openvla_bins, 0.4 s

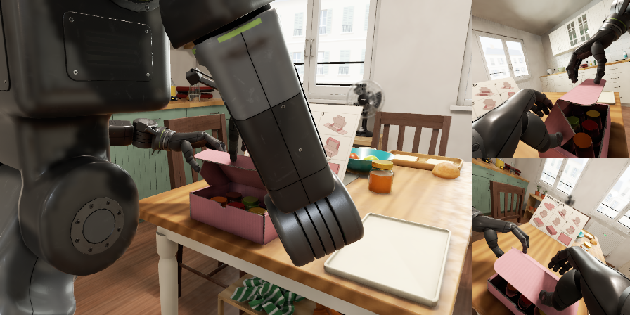R 10 -14 788, -13 88 46, 48 -35 80, 46, tips 15 16 124, 21 77 125, 4 78 125, -13 78 122, -28 80 109. L -63 21 910, 57 78 -24, -82 58 -7, 45, tips 15 -17 125, 22 -77 125, 4 -77 125, -12 -78 122, -27 -79 109. Base. Camera 353, 1 -97 -22

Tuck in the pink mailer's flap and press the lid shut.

129 154 134 138 130 120 123 128 128 128 128 128 128 128 128 128 128 128 128 128 128 128 128 128 128 128 128 128 114 128 128 128 127 129 128 128 128 128 128 128 128 128 128 128 128 128 128
